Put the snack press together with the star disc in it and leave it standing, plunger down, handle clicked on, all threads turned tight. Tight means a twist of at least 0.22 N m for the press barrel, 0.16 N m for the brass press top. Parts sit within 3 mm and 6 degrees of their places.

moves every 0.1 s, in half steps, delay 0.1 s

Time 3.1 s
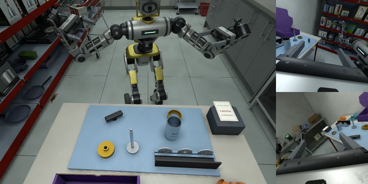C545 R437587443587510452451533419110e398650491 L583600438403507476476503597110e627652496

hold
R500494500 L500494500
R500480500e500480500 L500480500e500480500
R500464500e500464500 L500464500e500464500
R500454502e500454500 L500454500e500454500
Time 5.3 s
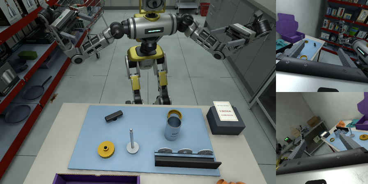C545 R443574412587510452452533419110e404637457 L589587408403507475476503597110e634639463

B554500500
B545500500
B534500500
B521500501
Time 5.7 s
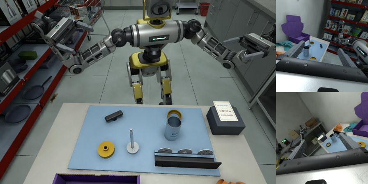C545 R448574390587510452452533419110e408637437 L593587386403507476476502597110e637639443

B508500501
hold
hold
hold
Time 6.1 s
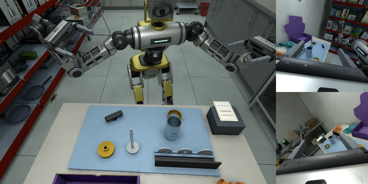C545 R448574387587510452452533419110e409637435 L594587383403507475476503597110e638639441

hold
hold
R512506490
R527516477500500502500
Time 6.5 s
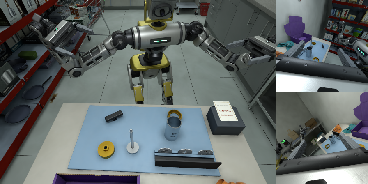C545 R449575386587510452452533419110e409637435 L593587383403507475475503597110e638639441

R549530460500500504500
R566538444500500504500
R578544437500498504500
R582548433500498504500
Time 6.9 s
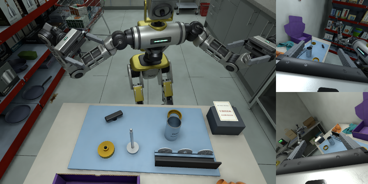C545 R463582375587512453452531418110e410639434 L594587383403507475475503597110e638639441

R582548431500500506500
R582548431500500506500
R584548433498500504500
R582548431498500504500e513486458
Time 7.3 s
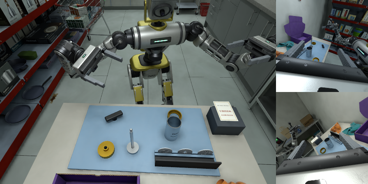C545 R478591362587516454451529418110e410637432 L594587383403507475475503597110e638639441

R582548431500500504500e528496443
R582548431500498506488e542506433
R580552433499496516500e555506426
R580558433497492530470
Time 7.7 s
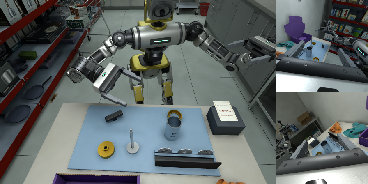C545 R498604345587522456451526417098e418636416 L593587383403507475475503597110e638639441

R578568437496484546500
R574574438498478560471
R570578442500470568500
R566576444502462570490
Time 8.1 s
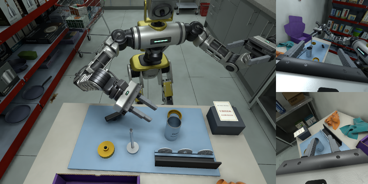C545 R515619332578555469460506409040e436629397 L593587383403507475475503597110e638639441

R560568452504460560500
R551558458506462550500
R541548465507468542500
R531534475505476530500
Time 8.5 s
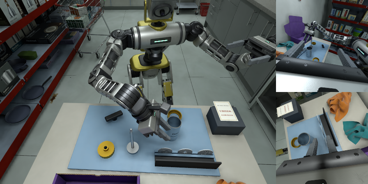C545 R526632323556582492486499401030e462615385 L594587383403507475475503597110e638639441

R516520487503484518500
R506508494
hold
hold
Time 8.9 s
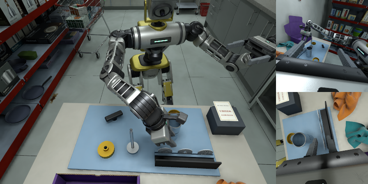C545 R528635321550587497493500400030e470610384 L594587383403507475475503597110e638639441

hold
hold
R506512500
R516526501
R528544501
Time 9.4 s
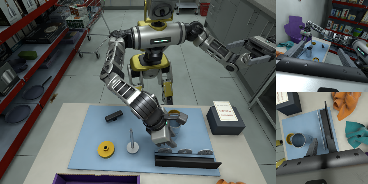C545 R529637321550587497493500400030e470611384 L594587383403507475475503597110e638639441

R536558501
R540564501
R538562501500500500496
R530550499
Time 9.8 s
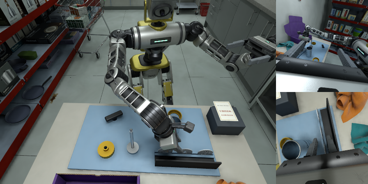C545 R538650321550587497493500400026e476617385 L594587383403507475475503597110e638639441

R522538499498500500497
R514522498
R506512500500500500500
R502504500
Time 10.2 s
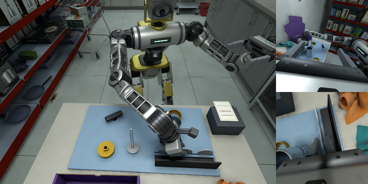C545 R541656321550587496493500400023e479619385 L594587383403507475475503597110e638639441

hold
hold
R500500500500500500476
hold
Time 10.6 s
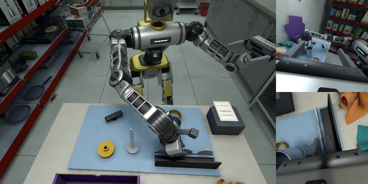C545 R541656321550587497493500400006e479619385 L594587383403507475475503597110e638639441

hold
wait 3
R500492498
R500482500
R502466502496496500500
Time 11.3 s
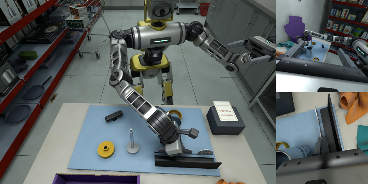C545 R541655321550587497493500400001e479618385 L594587383403507475475503597110e638639441

R506456506490490502500
R515458517474474507500
R523468527460458511500
R531482535447442516500
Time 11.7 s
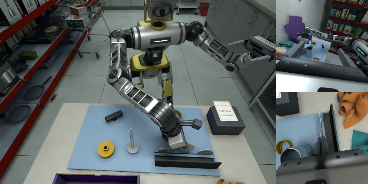C545 R544647323548588491507486401001e475617384 L594587383403507475475503597110e638639441

R535490539441432522500e484514501
R537494543439428526500
R533494543441430528500
R523494545443430534500
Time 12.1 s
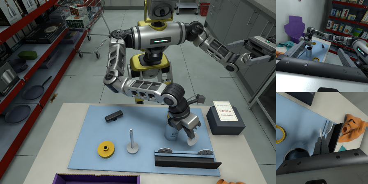C545 R551645332541588475557454432001e472619385 L594587383403507475475503597110e638639441

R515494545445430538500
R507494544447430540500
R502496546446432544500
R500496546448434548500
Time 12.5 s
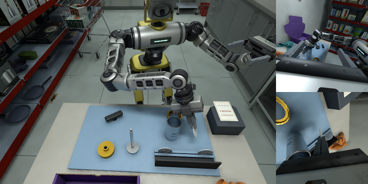C545 R554644342533584457591460491001e468615384 L594587383403507475475503597110e638639441

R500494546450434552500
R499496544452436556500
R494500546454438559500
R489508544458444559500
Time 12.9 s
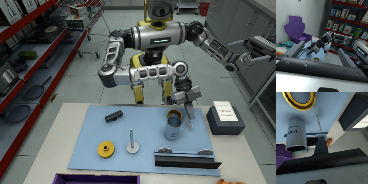C545 R554643351525577441589505545000e468607384 L594587383403507475475503597110e638639441

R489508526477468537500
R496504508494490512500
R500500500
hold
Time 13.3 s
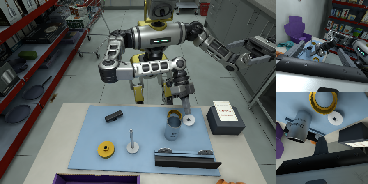C545 R552644356521572434574532559000e469604384 L594587383403507475475503597110e638639441

R500500500500500500500
R500500500500500500511
R502504502508502500500
R506510502518504503540
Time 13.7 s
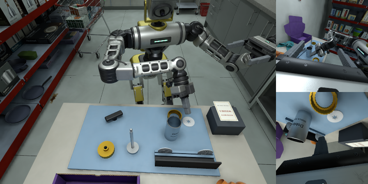C545 R552644356521573435574531559011e469604384 L594587383403507475475503597110e638639441

R510520506532508505530
R514524510546514506530
R516528513554516508500
R516528515556518510511
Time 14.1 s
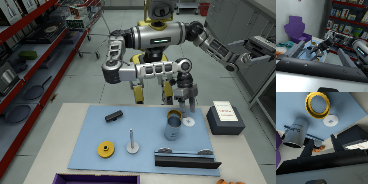C545 R555648358514588455578518560069e476606384 L594587383403507475475503597110e638639441

R516528515554518512500
R516524513550518512500
R512518510540514509500
R508510508526508507500
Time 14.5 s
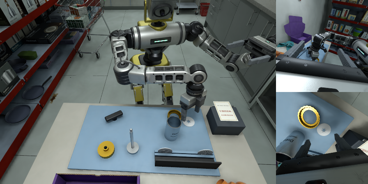C545 R558654361503600492585502553080e489608386 L594587383403507475475503597110e638639441

R504504502512504504500
R500502500
hold
hold
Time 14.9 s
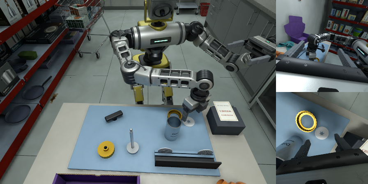C545 R559655362500600500586500551080e491608386 L594587383403507475475503597110e638639441

R500508498
R500518498500500500497
R500532500
R500542500
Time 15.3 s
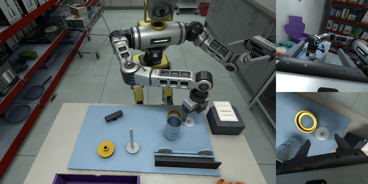C545 R559657361500600500586500551077e491610386 L594587383403507475475503597110e638639441

R500542500
R500534500
R500524500
R500516500
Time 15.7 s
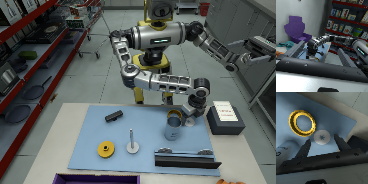C545 R559666361500600500586500551077e491614386 L594587383403507475475503597110e638639441

R500510500
R500506500
hold
R500504500500500500476
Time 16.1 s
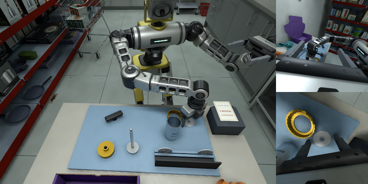C545 R559667361500600500586500551077e491614386 L594587383403507475475503597110e638639441

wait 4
R500504500500500500496
hold
hold
R500496500
R500486500
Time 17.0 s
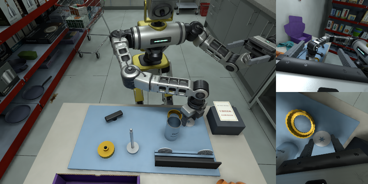C545 R559667361500600500586500551056e491614386 L594587383403507475475503597110e638639441

R498458502500492500500
R494436504500484500500
R480434507500474500500
R465452515500464500500
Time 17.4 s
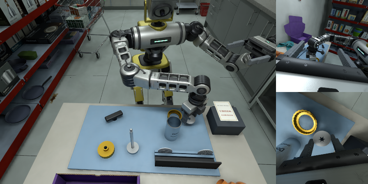C545 R558657362500600500582500558056e488609386 L594587383403507475475503597110e638639441

R447490522500454500500
R437524528502450500500
R443536524502458502500
R461528517500470502500
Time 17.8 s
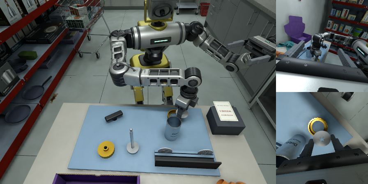C545 R546657367501600500558500581056e475611384 L594587383403507475475503597110e638639441

R484514509500484500500
hold
R500500500
hold
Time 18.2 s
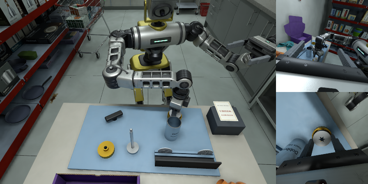C545 R543660369500600500549500587056e472612384 L594587383403507475475503597110e638639441

R500500500
R500504500502500502500
R500508500
R500512500502500502500
R500512500
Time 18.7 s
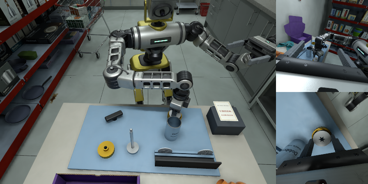C545 R543661369499600501549499587056e473612384 L594587383403507475475503597110e638639441

R502508500500500502500
R502506500
hold
hold
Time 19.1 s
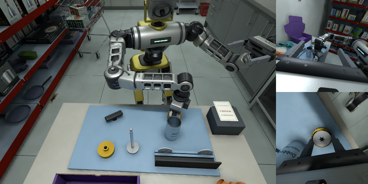C545 R543663369498600501549500587056e474613384 L594587383403507475475503597110e638639441

R500500500500500500517
hold
hold
hold
hold
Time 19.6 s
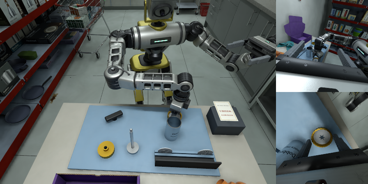C545 R543663369498600501549500587073e474613384 L594587383403507475475503597110e638639441

R500490500
R500478500
R498460500500502500500
R492446500500504500503e494484500
R472440501500512500500e476480499
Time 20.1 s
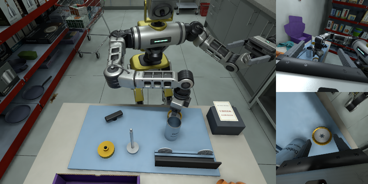C545 R542656369498600501550500586075e473610384 L594587383403507475475503597110e638639441

R456442499500520500500e458466501 Le500500500
R446444484500528500500e450458504
R447446464500532500505e458450507
R462450441500534500500e478456507
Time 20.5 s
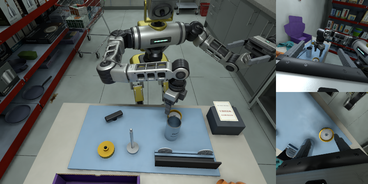C545 R533644366499600501564500577081e464601385 L594587383403507475475503597110e638639441

R480454425498534498500
R505468422498532500500
R521482425498530500500
R526494441498524500500
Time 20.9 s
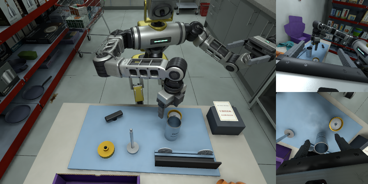C545 R530635351500600501581500559081e471596385 L593587383403507475475503597110e638639441

R521500461498516500500
R513502482
hold
hold
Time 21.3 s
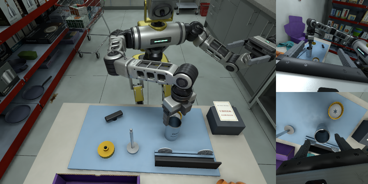C545 R534635344500600500586500551081e477595385 L594587383403507475475503597110e638639441

hold
R500510498
R500522498
R500536498
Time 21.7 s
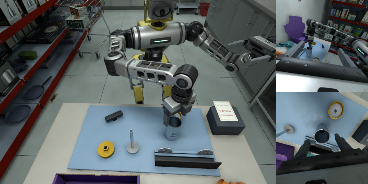C545 R534636344500600500586500551081e476596385 L594587383403507475475503597110e638639441

R500542498
R500540500
R502532500
R500520500
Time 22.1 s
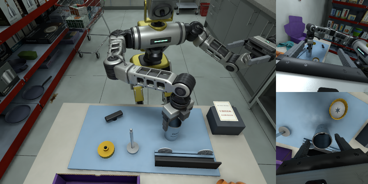C545 R534645343500600500586500551081e475601384 L594587383403507475475503597110e638639441

R500512500
R500504500
hold
R500498500500500500460
R500498500500500500460
R500500500500500500460
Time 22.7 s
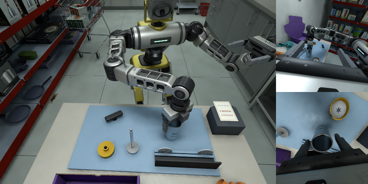C545 R534647343500600500586500551081e475601384 L594587383403507475475503597110e638639441

hold
R500500500500500500460
R500500500500500500490
R500500500500500500490
R500500500500500500490
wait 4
R502492504
R502484508500496500500
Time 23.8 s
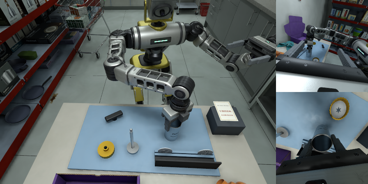C545 R534647344500600500586500551059e475601384 L594587383403507475475503597110e638639441

R507468522500488500500
R513460538500482500500
R520462559502472500500
R526472573502464500500
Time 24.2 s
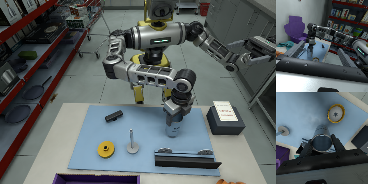C545 R536640350500600499581501559059e474598385 L594587383403507475475503597110e638639441

R525490577500462500500
R524506571500466500500
R518514555502474500500
R513514536502482500500
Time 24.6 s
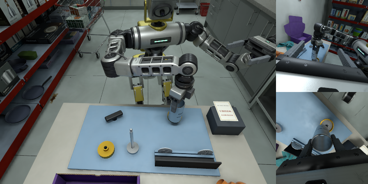C545 R541639365500600499562501578059e473598385 L594587383403507475475503597110e638639441

R505508516
R502502504
hold
hold
R500500500
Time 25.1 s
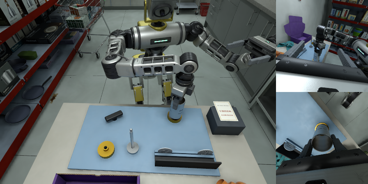C545 R543640368500600500558500582059e474599384 L594587383403507475475503597110e638639441

R500504500
R500508500498500500500
R500508500
R500508500
R500510500
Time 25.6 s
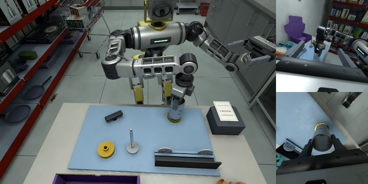C545 R543642369500600499558501582059e473600384 L594587383403507475475503597110e638639441

R500510500
R500508500
hold
hold
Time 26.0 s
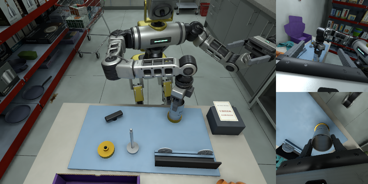C545 R543644369500600499558501582059e473600384 L594587383403507475475503597110e638639441

R500508500500524500500
R500514500500554500500
R500514500500584500500
R500514500502608500500
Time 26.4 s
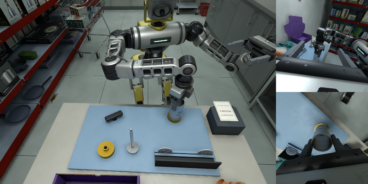C545 R543644369500600499572501569059e473600384 L593587383403507475475503597110e638639441

R500514500502620500500
R500514500500622500500
R502514500500620498500
R502514500500620498500
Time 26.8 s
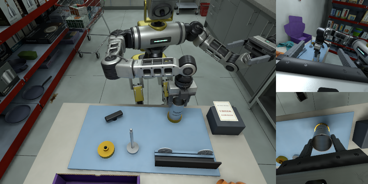C545 R542644369500600499600500493059e473600384 L593587383403507475475503597110e638639441

R502514500500622498500e500496500
R502514500500622498500
R502514500500622498500
R504514498500622498500
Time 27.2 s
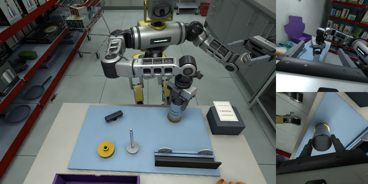C545 R542644369499600499557500418059e473598385 L593587383403507475475503597110e638639441

R504514498498622498500
R504514498498622498500
R502514498498622498500
R502514498498622498500
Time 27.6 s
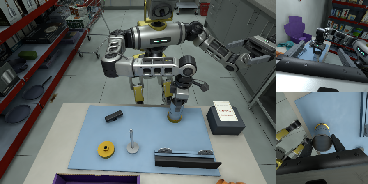C545 R542644369500600500461500408059e473597385 L593587383403507475475503597110e638639441

R502514498498622500500
R502514496498622500500
R502514496500620500500
R502514498500620500500e498492502
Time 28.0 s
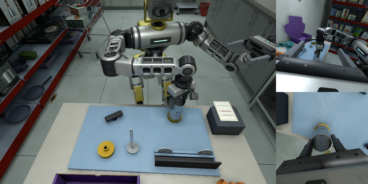C545 R542644369500600500407500463059e472596385 L593587383403507475475503597110e638639441

R502514498500622500500
R502514498500622500500
R502514496500622500500
R500512498500618498500
